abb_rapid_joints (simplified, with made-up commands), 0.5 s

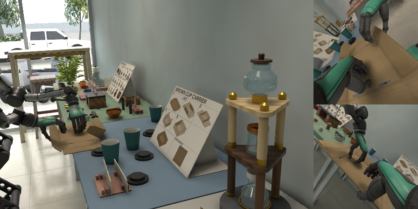R joints 38 55 -88 131 -28 -61 86, 364 -59 45, 39 13 -91, 86 29 41, 53, tips 16 9 125, 21 78 126, 4 78 125, -13 78 122, -27 80 109. L joints 31 21 -32 88 62 -76 -56, 467 53 17, 1 -2 -100, -10 99 -2, 23, tips 16 -30 123, 21 -68 125, 4 -68 125, -12 -71 121, -28 -72 109. Torso joints 266. Base. Camera 337 -1595 557, 34 91 -25, 93 -36 -4
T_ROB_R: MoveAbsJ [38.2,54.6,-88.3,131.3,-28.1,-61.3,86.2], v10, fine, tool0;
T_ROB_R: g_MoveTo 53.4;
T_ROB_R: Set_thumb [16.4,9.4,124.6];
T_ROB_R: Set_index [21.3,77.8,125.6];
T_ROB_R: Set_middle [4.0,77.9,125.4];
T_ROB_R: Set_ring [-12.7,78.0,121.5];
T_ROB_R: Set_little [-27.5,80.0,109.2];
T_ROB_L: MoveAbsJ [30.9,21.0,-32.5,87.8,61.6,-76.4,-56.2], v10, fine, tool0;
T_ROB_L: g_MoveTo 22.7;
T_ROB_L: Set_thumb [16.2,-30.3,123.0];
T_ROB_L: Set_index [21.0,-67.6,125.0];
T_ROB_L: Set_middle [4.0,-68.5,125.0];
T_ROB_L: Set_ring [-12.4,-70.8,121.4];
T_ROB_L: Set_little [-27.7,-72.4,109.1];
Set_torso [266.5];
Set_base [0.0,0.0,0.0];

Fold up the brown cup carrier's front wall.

T_ROB_R: MoveAbsJ [51.7,49.2,-83.6,123.5,6.6,-60.8,70.7], v150, fine, tool0;
T_ROB_R: g_MoveTo 34.8;
T_ROB_R: Set_thumb [13.9,22.8,123.8];
T_ROB_R: Set_index [21.1,78.5,125.6];
T_ROB_R: Set_middle [4.1,77.9,125.7];
T_ROB_R: Set_ring [-12.7,78.1,121.5];
T_ROB_R: Set_little [-27.4,80.1,109.2];
T_ROB_L: MoveAbsJ [30.4,20.9,-33.1,86.1,60.7,-75.7,-57.1], v20, fine, tool0;
T_ROB_L: g_MoveTo 28.5;
T_ROB_L: Set_thumb [15.1,-25.9,124.0];
T_ROB_L: Set_index [21.1,-68.4,125.3];
T_ROB_L: Set_middle [4.0,-69.1,125.3];
T_ROB_L: Set_ring [-12.5,-70.4,121.6];
T_ROB_L: Set_little [-27.6,-72.1,108.9];
Set_base [0.1,-0.1,0.0];
